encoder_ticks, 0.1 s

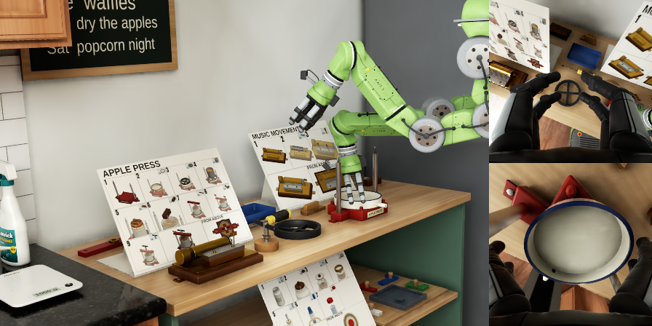R joints -28 15 55 21 45 -125 136, 503 33 55, -15 -5 -99, 43 -90 -2, 126, tips 19 -98 129, 18 99 131, -18 98 131, -18 -99 131. L joints 12 -12 76 79 52 -132 133, 575 286 336, 61 7 -79, 9 -100 -1, 30, tips 18 23 147, 18 -23 147, -18 -22 146, -18 22 146. Torso joints 815. Base. Camera -309 2028 592, 52 -83 -19, -85 -52 -4
1732,2214,2678,2290,2564,629,3598,126,19,-98,129,18,99,131,-18,98,131,-18,-99,131,2181,1908,2911,2950,2635,548,3566,30,18,23,147,18,-23,147,-18,-22,146,-18,22,146,815,0,0,2048

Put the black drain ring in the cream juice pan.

1732,2209,2707,2280,2579,605,3614,126,19,-97,130,18,100,130,-18,99,131,-18,-99,131,2181,1907,2911,2950,2635,548,3566,29,18,23,147,18,-23,147,-18,-23,147,-18,23,147,815,0,0,2048
